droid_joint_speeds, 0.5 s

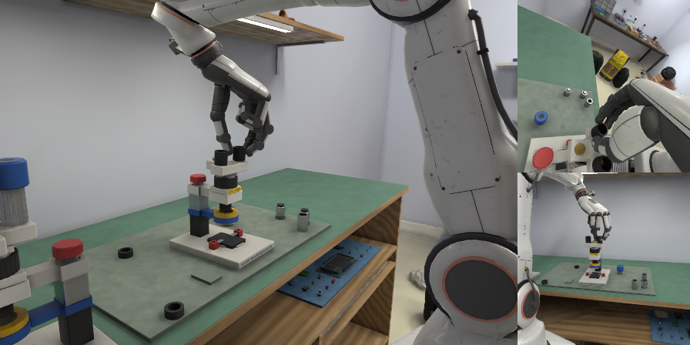R joints -19 11 83 -77 126 74, 565 40 246, 6 1 -100, -18 -98 -2, 24, tips 21 45 176, 33 90 178, 9 89 178, -14 61 79, -31 59 72. Torso joints 328. Base. Camera -117 462 359, 80 -56 -21, -57 -82 1

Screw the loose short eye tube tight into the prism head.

[0.08, -0.66, 0.76, 0.61, -1.59, -0.73, 0.78, 0.000, -0.003, 0.000, 0.000, 0.003, 0.000, 0.000, 0.004, 0.000, 0.001, -0.006, 0.017, 0.000, -0.003, 0.011, 0.000, 0.000, 0.000, 0.000]
